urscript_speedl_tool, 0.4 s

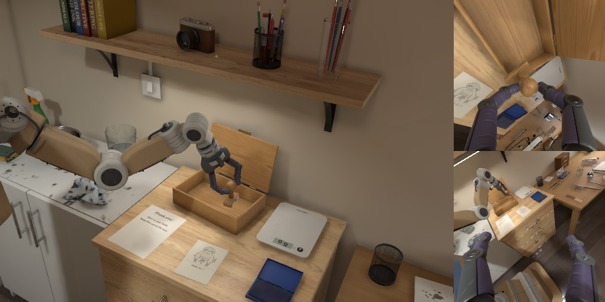R -410 518 500, 67 54 50, 37 34 -86, 126, tips 0 -74 146, 0 74 147. L 41 730 1031, 46 88 10, 74 -45 50, 25, tips 0 20 146, 0 -22 146. Camera 889, 2 51 86, 100 -3 0

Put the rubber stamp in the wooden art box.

speedl(in_tool([0.000, 0.000, 0.000, 0.00, 0.00, 0.00]), a=5) # right
rq_move(0) # right
set_thumb([0.000, 0.000, 0.000]) # right
set_index([0.000, 0.000, 0.000]) # right
speedl(in_tool([0.199, 0.039, -0.005, -0.05, 0.14, -0.27]), a=5) # left
rq_move(234) # left
set_thumb([0.000, 0.000, 0.000]) # left
set_index([0.000, 0.000, 0.000]) # left
